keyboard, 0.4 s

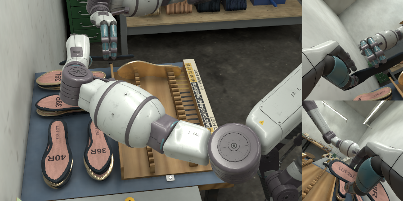R -127 818 1162, 9 69 -72, 11 -73 -68, 50, tips 22 20 153, 30 90 154, 6 91 155. L -213 789 1118, -13 70 70, 13 71 -69, 16, tips 21 -40 154, 30 -75 155, 6 -77 155. Base. Camera 993, 0 66 75, 100 -1 0

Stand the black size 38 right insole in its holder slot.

R> x15 L> a1 f2 w2 x15 thumb 0 -4 0 index 0 7 0 middle 0 6 0
